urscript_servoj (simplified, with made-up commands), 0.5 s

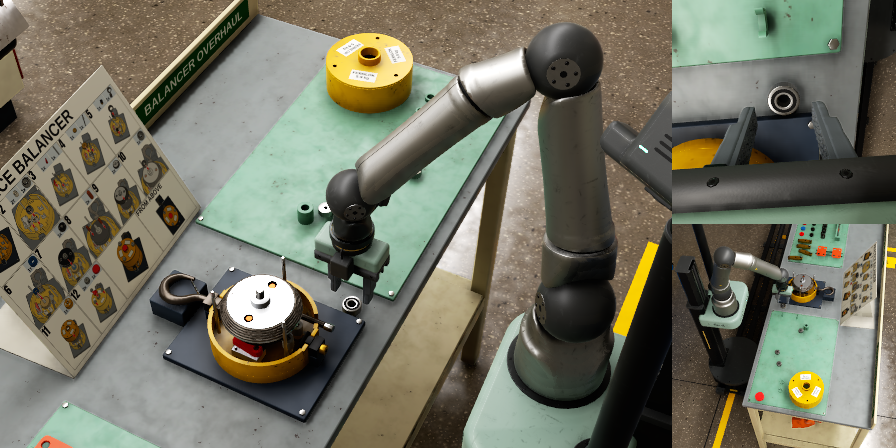R joints -124 -18 -110 132 -25 45 124, 387 42 977, 0 0 -100, -100 4 0, 48. Torso joints 525. Camera -28 951 2236, 29 -60 -74, -91 -42 -1
servoj([-2.1609, -0.3163, -1.9127, 2.3033, -0.4347, 0.7768, 2.1671])
rq_move(143)
set_torso([0.525])

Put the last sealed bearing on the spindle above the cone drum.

servoj([-2.2946, -0.3935, -2.0452, 2.3358, -0.5628, 0.6989, 2.2816])
